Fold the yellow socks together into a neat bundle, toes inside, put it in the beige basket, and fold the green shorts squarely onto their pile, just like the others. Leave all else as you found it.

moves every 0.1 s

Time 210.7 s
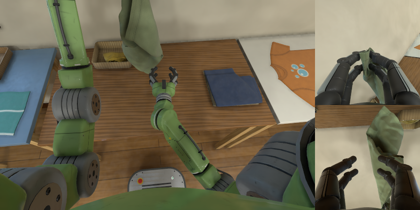C562 R506637362501517599400500501050t518467647i518533646m482532647r482467647e553643242 L476542405551507586574548453000t518507648i518492648m482493648r482509648e447592297 E495562

L502499498495499491500
L503499498495499491500
L504498498495499491500
L504498498495500491500
L503499499495500490500
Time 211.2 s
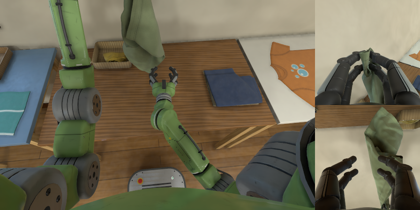C562 R506637362501517599400500501050t518467647i518533646m482532647r482467647e553643242 L478542405550507586581529450000t518507648i518492648m482493648r482509648e448592296 E495562

L503499499495499490500
L503499498494499491500
L503498498495499491500
L502498498495499491500
L502499498495499491500
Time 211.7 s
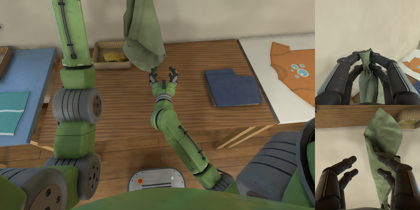C562 R506637362501517599400500501050t518467647i518533646m482532647r482467647e553643242 L479542405550507586586510449000t518507648i518492648m482493648r482509648e448591295 E495562

L502499498496500492500
L503499498497500493500
L502498498497499494500
L502498498497499494500
L502499498497500495500
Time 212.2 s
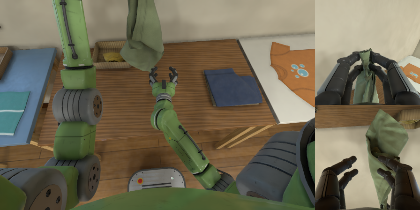C562 R506637362501517599400500501050t518467647i518533646m482532647r482467647e553643242 L480542405550507586587495450000t518507648i518492648m482493648r482509648e449590295 E495562

L502499498497500495500
L501498498498500496500
L501499499498500497500
L501499499499500497500
L501499498499500497500
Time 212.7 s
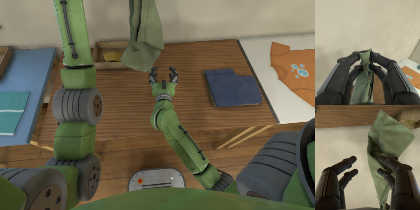C562 R506637362501517599400500501050t518467647i518533646m482532647r482467647e553643242 L481542405551507586586487450000t518507648i518492648m482493648r482509648e449590294 E495562

hold
hold
L500498498
hold
hold
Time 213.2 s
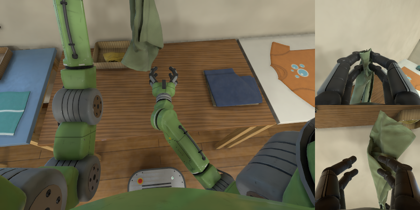C562 R506637362501517599400500501050t518467647i518533646m482532647r482467647e553643242 L481542405551507586586486451000t518507648i518492648m482493648r482509648e449590294 E495562

hold
hold
hold
hold
hold
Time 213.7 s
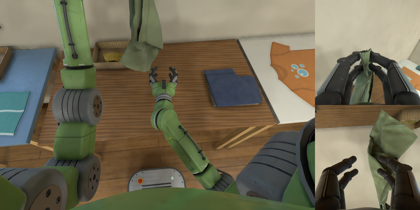C562 R506637362501517599400500501050t518467647i518533646m482532647r482467647e553643242 L481542405551507586586486451000t518507648i518492648m482493648r482509648e449590294 E495562

hold
hold
hold
hold
hold
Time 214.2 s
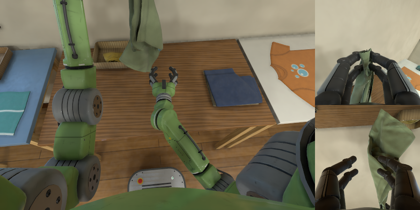C562 R506637362501517599400500501050t518467647i518533646m482532647r482467647e553643242 L481542405551507586586486451000t518507648i518492648m482493648r482509648e449590294 E495562

hold
hold
hold
hold
hold
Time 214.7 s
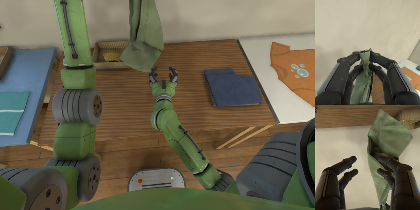C562 R506637362501517599400500501050t518467647i518533646m482532647r482467647e553643242 L481542405551507586586486451000t518507648i518492648m482493648r482509648e449590294 E495562

hold
hold
hold
hold
hold
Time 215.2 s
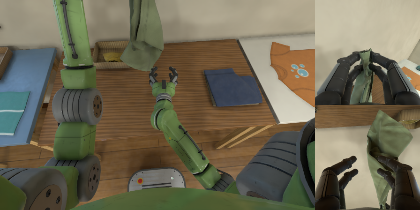C562 R506637362501517599400500501050t518467647i518533646m482532647r482467647e553643242 L481542405551507586586486451000t518507648i518492648m482493648r482509648e449590294 E495562

hold
hold
hold
hold
hold
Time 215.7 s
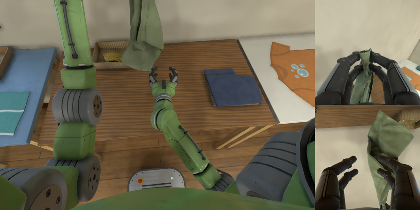C562 R506637362501517599400500501050t518467647i518533646m482532647r482467647e553643242 L481542405551507586586486451000t518507648i518492648m482493648r482509648e449590294 E495562

hold
hold
hold
hold
hold
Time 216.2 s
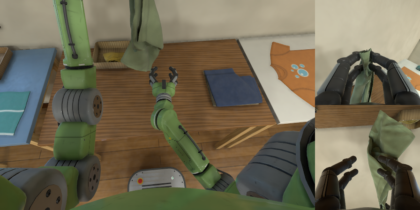C562 R506637362501517599400500501050t518467647i518533646m482532647r482467647e553643242 L481542405551507586586486451000t518507648i518492648m482493648r482509648e449590294 E495562

hold
hold
hold
hold
hold
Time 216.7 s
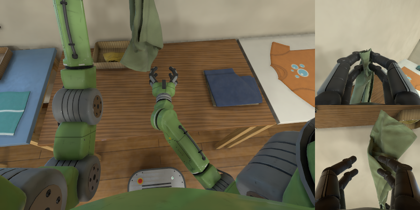C562 R506637362501517599400500501050t518467647i518533646m482532647r482467647e553643242 L481542405551507586586486451000t518507648i518492648m482493648r482509648e449590294 E495562

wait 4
R499498499t500495500i500505500m500505500r500495500 L501499498500499500500
R499498500500501500500 L501499498500498500500
R498497500m500505500r500495500 L501498498501497500500
R497495500500501500500 L500498498501497499500
R497494500501502500500 L501498498500497499500
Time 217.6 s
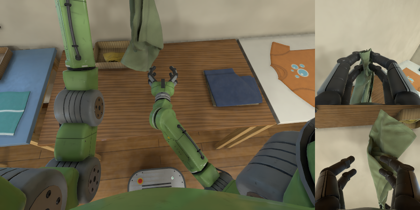C562 R505636363502517598400501502059t518462647i518537646m482537647r482462647e552643243 L481542405548507588588486454000t518507648i518492648m482493648r482509648e450591294 E495562

R496494501 L501499498500496500500
R495494501501502500500 L501499498500495500500
R495493501500503500500 L502499498500495500500
R495492502501503500500 L502498498500494500500
R494492502501503500500 L502498498500493500500
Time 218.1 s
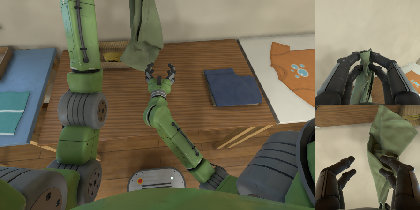C562 R503633364506516599400500506059t518462647i518537646m482538647r482462647e549643247 L481542405540507592591486462000t518507648i518492648m482493648r482509648e453591292 E495562

R493491502501503500500 L502499498500493500500
R493490502501503500500 L502499498501493500500
R493490503501503500500 L502499498501492499500
R492489503501504500500 L502498498500491499500
R492489503501504500500 L502499498500491500500
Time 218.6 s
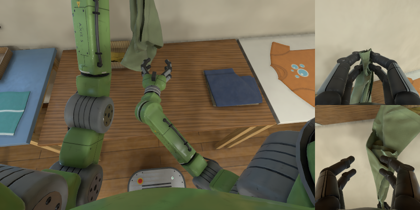C562 R499628366512514598401500513059t518462647i518537646m482538647r482462647e543642253 L482542405527507596596486475000t518506648i518492648m482493648r482509647e457592290 E495562

R492489503501504500500 L502499498500491500500
R491489503501504500500 L502499498500491500500
R492489503501504500500 L503498498501491500500
R493490503501503500500 L503498498501492500500
R492490502501503500500 L502498498500492500500
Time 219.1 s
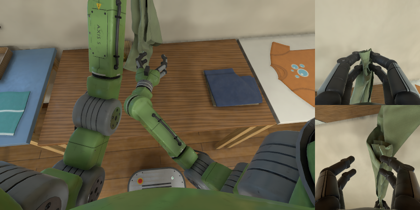C562 R495623368519512597402500519059t518462647i518537646m482538647r482462647e537641259 L483542405513507599598486488000t518506648i518492648m482493648r482509647e462592290 E495562

R493491502501503500500 L502499498500493500500
R494491502500503500500 L502499498500493500500
R495492502500503500500 L502498498500494500500
R495493501501503500500 L501498498501494500500
R495493501 L502499498501495500500
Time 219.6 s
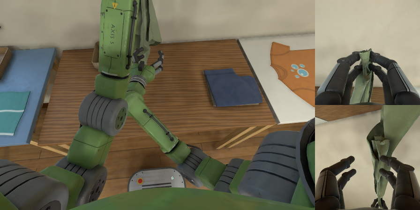C562 R492618370525511596403500525059t518462647i518537646m482538647r482462647e531639263 L483542405499507600599486502000t518506648i518492648m482492648r482508647e466591290 E495562

R495494501500502500500 L502498498500495500500
R497494501 L501498498500496500500
R497496500501501500500 L501499498501497500500
R498496500501501500500 L501500498501497500500
R498497499
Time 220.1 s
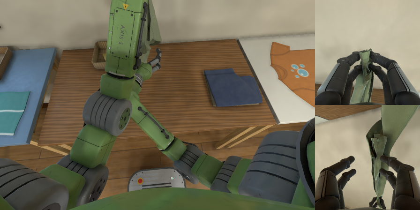C562 R490616371527510596404500528059t518462647i518537646m482538647r482462647e528638265 L484542405493506600599486508000t518506648i518492648m482492648r482508647e468591290 E495562

R499498499 L500498498500499500500
R500499499
hold
hold
hold
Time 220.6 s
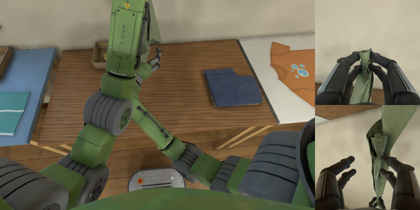C562 R489616371528510596404500528059t518462647i518537646m482538647r482462647e527638265 L483542405492507599599486509000t518506648i518492648m482492648r482508647e469591290 E495562

hold
hold
hold
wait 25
R500496501499501500500t500501500i500499500m500499500r500501500
R499494503498501501500t500505500i500495500m500495500r500505500
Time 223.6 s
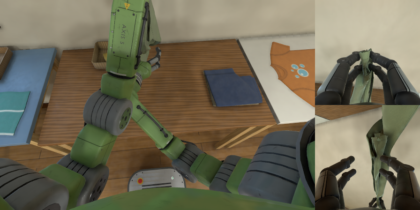C562 R489615372528511595404500528059t518462647i518537646m482538647r482462647e527638266 L483542405492507599599486509000t518506648i518492648m482492648r482508647e469591290 E495562

R498491506497502501500
R498489508496502501500t500505500i500495500m500495500r500505500
R498487510495502502500t500505500i500495500m500495500r500505500
R498488512494503502500t500505500i500495500m500495500r500505500
R499489513494503502500t500503499m500495499r500505499
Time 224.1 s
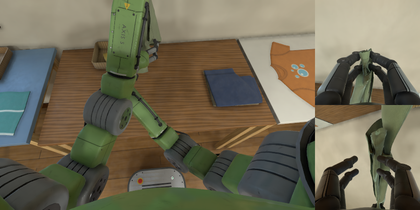C562 R489610377532519593405500532044t518470647i518530647m482531647r482469647e520633273 L483542405492507599599486509000t518506648i518492648m482492648r482508647e469591290 E495562

R500493513494503502500t500511497i500485496m500484496r500516496
R501496512496502502500t500503499i500496499m500496499r500504499
R502498512t500508499i500490498m500490498r500510498
R503499512t500495502i500507502m500507502r500493502 L501499498
R504500512i500506502
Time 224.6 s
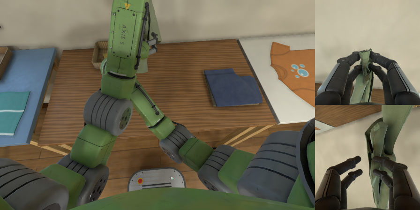C562 R489609385534525591406500535031t518476646i518523645m482523645r482477645e517629279 L484542405492507599599486509000t518506648i518492648m482492648r482508647e469591290 E495562

R505502511
R506503511
R506504510
R506504508
R504504506
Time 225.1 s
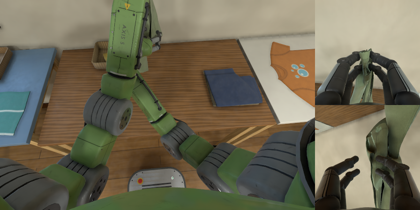C562 R492611391534525591406500535039t518472647i518527647m482528646r482472646e517628282 L484542405492507599599486509000t518506648i518492648m482492648r482508647e469591290 E495562

R503503503
R502501501
hold
hold
hold
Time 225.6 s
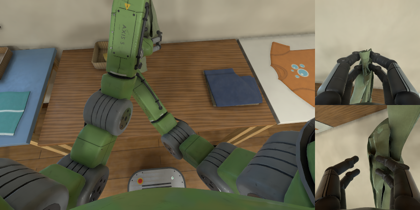C562 R493612392534525591406500535039t518472647i518527647m482528646r482472646e518628282 L484542405492507599599486509000t518506648i518492648m482492648r482508647e469591290 E495562

hold
hold
hold
hold
hold
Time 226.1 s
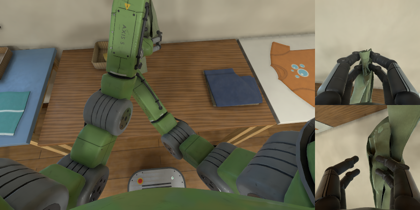C562 R493612392534525591406500535039t518472647i518527647m482528646r482472646e518628282 L484542405492507599599486509000t518506648i518492648m482492648r482508647e469591290 E495562

hold
hold
hold
hold
hold
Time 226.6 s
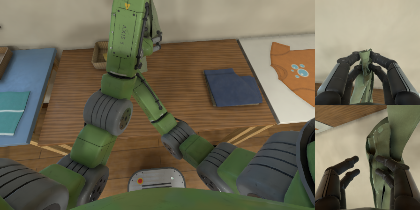C562 R493612392534525591406500535039t518472647i518527647m482528646r482472646e518628282 L484542405492507599599486509000t518506648i518492648m482492648r482508647e469591290 E495562

hold
hold
hold
hold
hold
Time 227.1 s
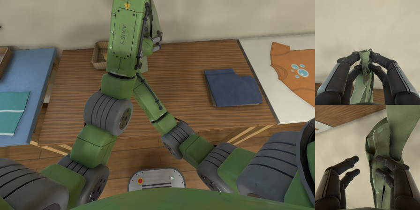C562 R493612392534525591406500535039t518472647i518527647m482528646r482472646e518628282 L484542405492507599599486509000t518506648i518492648m482492648r482508647e469591290 E495562

hold
hold
hold
hold
hold
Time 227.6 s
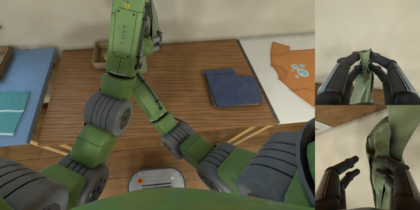C562 R493612392534525591406500535039t518472647i518527647m482528646r482472646e518628282 L484542405492507599599486509000t518506648i518492648m482492648r482508647e469591290 E495562

R500499496500499500500
R500499494
R500500492501498500500
R500500491502498499500
R500501489502497499500
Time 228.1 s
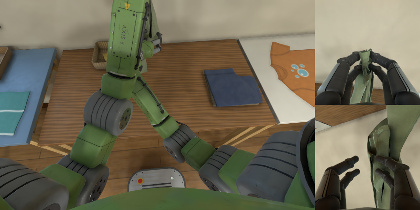C562 R492612389531524592405500532039t518472647i518527647m482528646r482472646e519630280 L484542405492507599599486509000t518506648i518492648m482492648r482508647e469591290 E495562

R500502487502496499500
R500503487503496499500
R500504488503496499500
R500506490503495500500
R501508492504493500500
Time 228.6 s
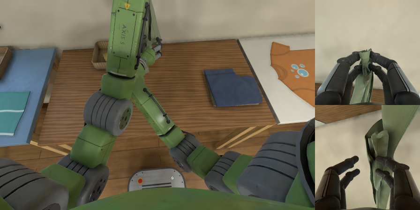C562 R492615384523519595403500523039t518472647i518528647m482528646r482472646e525635273 L484542405492507599599486509000t518506648i518492648m482492648r482508647e469591290 E495562

R502513494505491499500
R503518494505489499500
R503522494505489500500
R503525495506489500500
R503524496506488499500
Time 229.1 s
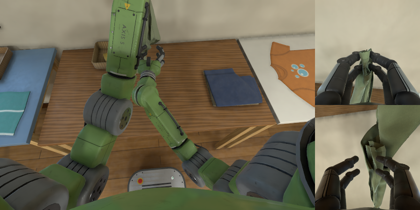C562 R493624382506511599400499506039t518472647i518528647m482528646r482472646e536641263 L484542405492507599599486509000t518506648i518492648m482492648r482508647e469591290 E495562

R503521496505488499500
R503513497505490500500
R504507499504492500500
R504503502
R504500505
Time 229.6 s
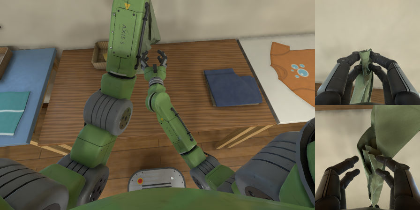C562 R494631382491504599400500491039t518472647i518528647m482528646r482472646e542643256 L484542405492507599599486509000t518506648i518492648m482492648r482508647e468591290 E495562

R504499509
R505498512
R506498514
R506498515
R505498514
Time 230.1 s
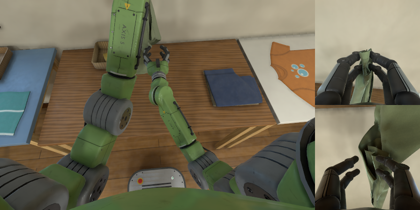C562 R497631389491504599400500491039t518472647i518528647m482528646r482472646e541643260 L484542405492507599599486509000t518506648i518492648m482492648r482508647e469591290 E495562

R504497512
R503498509
R502498506
hold
hold
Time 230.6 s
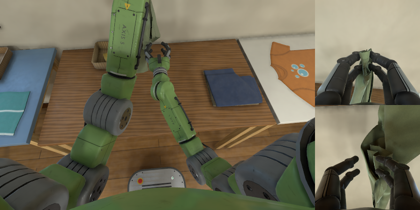C562 R498630394491504599400500491039t518472647i518528647m482528646r482472646e540642264 L484542405492507599599486509000t518506648i518492648m482492648r482508647e469591290 E495562

hold
hold
hold
hold
hold
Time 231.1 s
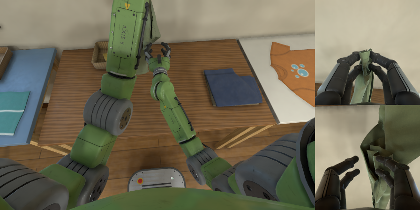C562 R498630394491504599400500491039t518472647i518528647m482528646r482472646e540642264 L484542405492507599599486509000t517506648i518492648m482492648r482508647e469591290 E495562

hold
hold
hold
hold
hold
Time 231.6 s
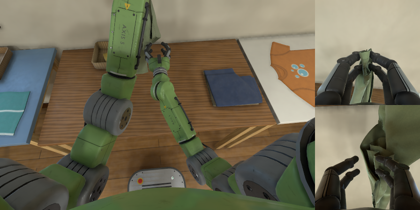C562 R498630394491504599400500491039t518472647i518528647m482528646r482472646e540642264 L484542405492507599599486509000t517506648i518492648m482492648r482508647e469591290 E495562

hold
hold
hold
hold
hold
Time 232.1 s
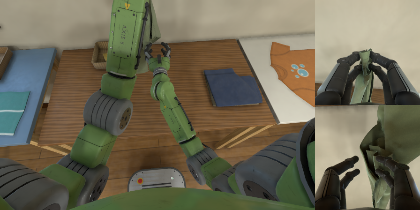C562 R498630394491504599400500491039t518472647i518528647m482528646r482472646e540642264 L484542405492507599599486509000t517506648i518492648m482492648r482508647e469591290 E495562

hold
hold
hold
hold
hold
hold
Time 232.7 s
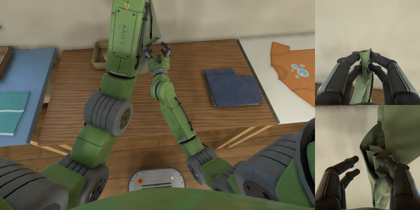C562 R498630394491504599400500491039t518472647i518528647m482528646r482472646e540642264 L484542405492507599599486509000t517506648i518492648m482492648r482508647e469591290 E495562

hold
hold
hold
hold
hold
R500499498i500501500
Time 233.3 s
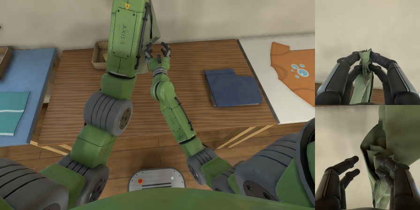C562 R498630394491504599400500491039t518472647i518528647m482528646r482472646e540642264 L484542405492507599599486509000t517506648i518492648m482492648r482508647e469591290 E495562

R501499496t500494500i500506500m500506500r500494500 L499498498500501499500
R502499493t500490500i500510500m500510500r500490500 L499498497500502498500
R503499490 L498499497500503497500
R504499488i500506500 L497499497500503497500
R505499486 L497499496500504496500
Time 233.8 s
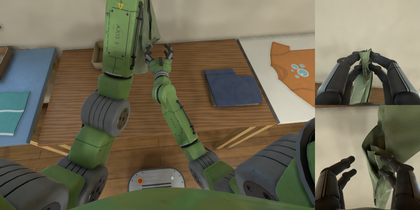C562 R500630390491504599400500491058t518462647i518537647m482537646r482463646e541642261 L483542404497508600598482505000t517506648i518492648m482492648r482508647e467591290 E495562

R506499485 L497499496500505495500
R506499483500500500500 L496498496500505495500
R507499482499500500500 L496498495500506495500
R508499481 L496498495500507494500
R508499480500501500500 L495498494500507493500
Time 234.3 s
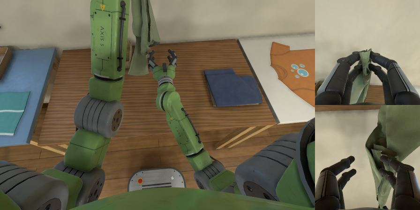C562 R504630381491505599400500491059t518462647i518538647m482538646r482462646e545643253 L481542403508508599596473494000t517507648i518492648m482492648r482508647e463592289 E495562

R508500479500501500500 L495498494499508492500
R508500478499501500500 L494499494499509492500
R508500479 L493499493500509492500
R507500480499501499500 L492499493499510491500
R506500481 L492499493498511491500
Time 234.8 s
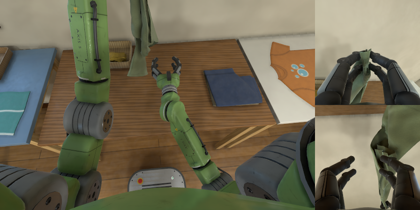C562 R508631371492507599400500492059t518462647i518538647m482538646r482462646e551643243 L479542400524508597590460481000t517507648i518492648m482492648r482508647e456593287 E495562

R505499481499500500500 L491499492497513492500
R505500482499500500500 L490500491496514493500
R505500484499501500500 L489499491495514494500e482496505
R505501485499501500500 L489499490495514494500e481497508
R505500485499500500500 L489500490496514493500e481498508
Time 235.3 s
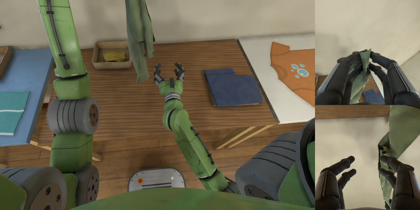C562 R511631362493510599400500492059t518462647i518538647m482538646r482462646e556642236 L474542396549510586575446463000t517507648i518492647m482493648r482509647e447592289 E495562

R504500485499500500500 L489500490496514493500e481496507
R504500486499501500500 L489499490495514493500
R503500487499501500500 L489500490495515493500
R503501488498500500500 L489500490496515493500
R502500490 L490501491496514493500
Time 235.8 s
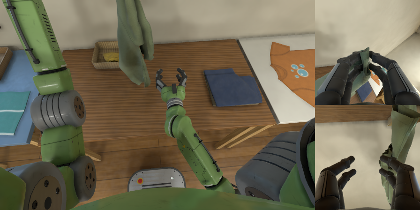C562 R512632356493512599400500493059t518462647i518538647m482538646r482462646e560640231 L469543391569509572559435452000t517507648i518493647m482493648r482509647e438590291 E495562

R502500490499501500500 L491501491495514494500
R502500491499501500500 L492500490495514495500
R501499492499500500500 L493499490496513495500i500541471
R500499492499500500500 L493499491497511496500
R500499491 L493499491497510498500
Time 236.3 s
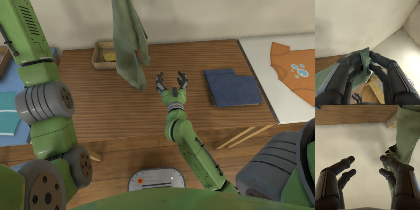C562 R513632351494514599400500493059t518462647i518538647m482538646r482462646e563639229 L464543386585507552539426446000t517507648i518493647m482493648r482509648e431585294 E495562

R500499492 L494499491497510499500
R500499493 L495499491497510499500
R500500493499500500500 L495500492497509499500
R500500493 L495500492497509499500
R499499493 L496500492497509499500
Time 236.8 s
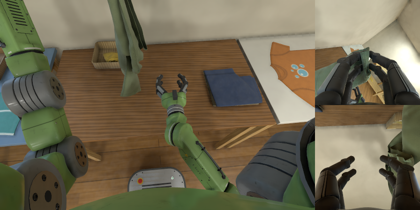C562 R513632348494515599400500494059t518462647i518538647m482538646r482462646e565638228 L461544382593508536528422444000t517507648i518493647m482493648r482509648e427580298 E495562

R499499494 L496499492497509499500
R499499495499500500500 L497499492497509499500
R499499495 L497499493497508499500
R499499496 L497500493498507499500
R499500496 L497499493498507499500
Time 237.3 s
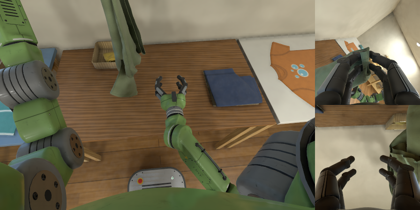C562 R512632346494516598400500494059t518462647i518538647m482538646r482462646e567638228 L459544378597508522519419445000t518507648i518493647m482493648r482509648e425575301 E495562

R499500497 L498499494498506499500
R499500497 L499499495499505499500
R499499498 L499500495499505499500
R499499498499500500500 L500499495498505499500
R499499498 L500499496498504500500
